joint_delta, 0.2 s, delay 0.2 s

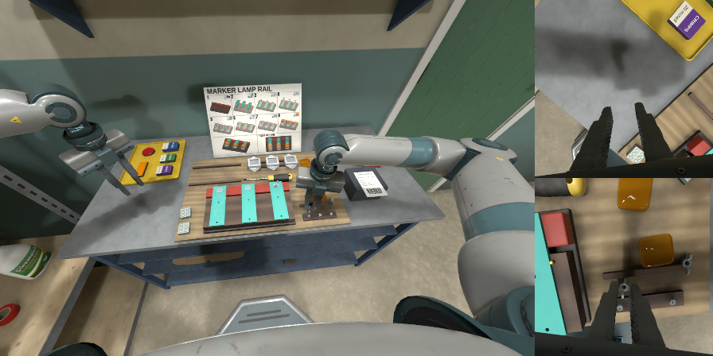R joints 73 46 -82 131 78 -94 99, 451 -196 44, 0 0 -100, -27 -96 0, 17. L joints 116 62 -118 117 -82 81 -77, 517 368 148, 0 0 -100, 78 -62 0, 33. Torso joints 639. Base. Camera 132 -8 581, 65 -7 -76, -11 -99 0

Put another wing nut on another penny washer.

R491499495497487505498483 B500500500
